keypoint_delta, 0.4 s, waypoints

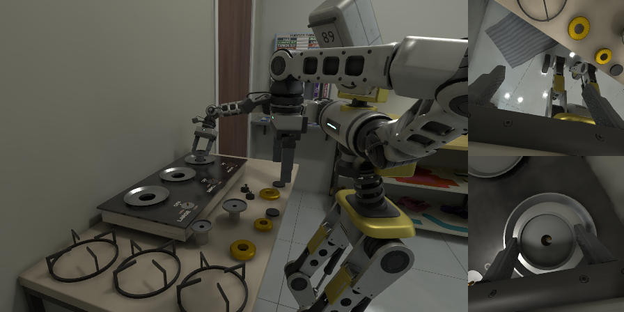R -161 391 1219, -29 88 -37, -79 0 61, 77. L 107 201 535, 0 100 0, 2 0 100, 110. Base. Camera 517, 1 32 95, 100 -2 0

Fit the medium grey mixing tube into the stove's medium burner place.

R501501500493501506508501496 L500500500 B500500500
